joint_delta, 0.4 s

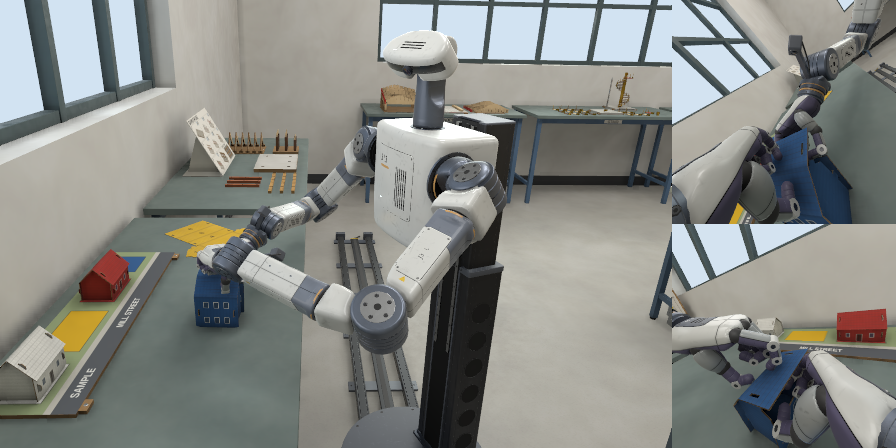R joints 13 46 -34 120 25 -36 81, 524 -112 80, 24 76 -61, 97 -21 13, 10, tips 13 28 104, 18 61 108, 6 43 74, -10 40 66, -21 39 60. L joints 56 23 -64 88 96 -45 -46, 539 -89 109, 8 -44 -90, -4 90 -44, 19, tips 17 -23 106, 17 -70 107, 6 -43 74, -10 -40 66, -21 -39 60. Torso joints 691. Base. Camera 721 1020 673, -37 -86 -36, -92 39 2

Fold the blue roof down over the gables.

R463586525521549556496501t503498502i500498499m500500497r500500497l501500498 L500461528429568411257501t501501501i499500502m500500500r499500500l500501500 B500500500
